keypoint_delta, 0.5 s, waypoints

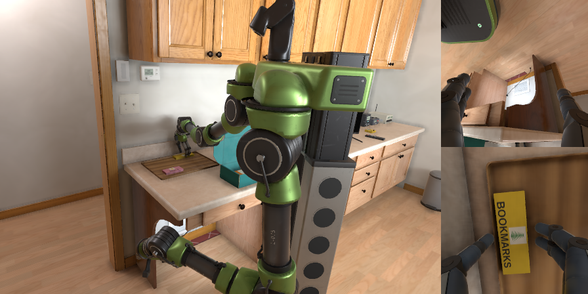R -206 618 1683, 14 98 12, 64 0 -77, 62, tips 0 -40 146, 12 39 146, -12 39 146. L -191 726 826, 8 82 57, -99 0 13, 126, tips 0 75 145, 12 -74 147, -12 -74 147. Base. Camera 1413, 2 32 95, 100 -5 0

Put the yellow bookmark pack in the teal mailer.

R515512482497500503503499496t500500499i500500500m500501500 L499500500501501500501501500m500500500 B500500500
